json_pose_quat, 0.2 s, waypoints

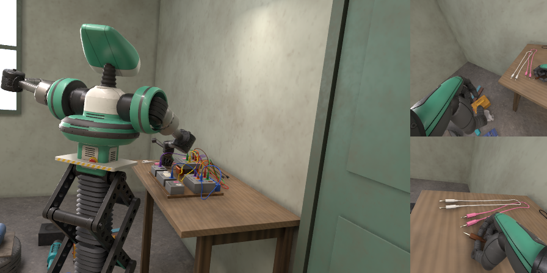R 625 17 -4, -4 34 -94, 99 13 0, 2, tips 18 33 106, 19 57 108, 7 43 74, -10 40 66, -21 39 59. L 432 345 272, 8 -29 -95, -97 -25 0, 10, tips 18 -29 106, 17 -65 108, 7 -43 74, -10 -40 66, -21 -39 59. Base. Camera -1185 -842 545, 94 30 -16, 32 -94 9
{"right": {"position": [0.625, 0.017, -0.004], "rotation": [0.131, -0.650, -0.740, -0.115], "gripper": 0.002, "thumb": [0.018, 0.033, 0.106], "index": [0.019, 0.057, 0.108], "middle": [0.007, 0.043, 0.074], "ring": [-0.010, 0.040, 0.066], "little": [-0.021, 0.039, 0.059]}, "left": {"position": [0.432, 0.345, 0.272], "rotation": [0.094, 0.781, -0.605, 0.121], "gripper": 0.010, "thumb": [0.018, -0.029, 0.106], "index": [0.017, -0.065, 0.108], "middle": [0.007, -0.043, 0.074], "ring": [-0.010, -0.040, 0.066], "little": [-0.021, -0.039, 0.059]}, "base": [0.000, 0.000, 0.000]}

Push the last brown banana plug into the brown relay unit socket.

{"right": {"position": [0.624, 0.016, -0.008], "rotation": [0.132, -0.650, -0.740, -0.113], "gripper": 0.000, "thumb": [0.020, 0.050, 0.097], "index": [0.022, 0.042, 0.098], "middle": [0.007, 0.043, 0.071], "ring": [-0.010, 0.040, 0.063], "little": [-0.021, 0.039, 0.057]}, "left": {"gripper": 0.011, "index": [0.018, -0.065, 0.108]}}
